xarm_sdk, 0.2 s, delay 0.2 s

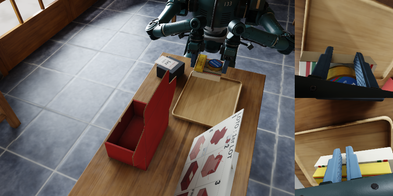R 502 -33 130, 26 3 -96, -96 8 -26, 9. L 495 123 130, 25 -5 -97, 97 1 25, 38. Base. Camera 1523 118 925, -65 -26 -71, -34 94 -4
right.set_servo_cartesian([501.8, -33.1, 130.1, -165.0, 3.1, -94.0])
right.set_gripper_position(72)
left.set_servo_cartesian([495.1, 123.1, 130.1, 165.7, 2.6, 89.8])
left.set_gripper_position(295)
base.move(0.0, 0.0, 0.0)

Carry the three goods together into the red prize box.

right.set_servo_cartesian([466.9, -50.5, 149.8, -165.7, 5.5, -92.6])
right.set_gripper_position(75)
left.set_servo_cartesian([459.7, 85.7, 149.7, 165.6, 4.9, 88.8])
base.move(0.0, -0.2, 0.0)
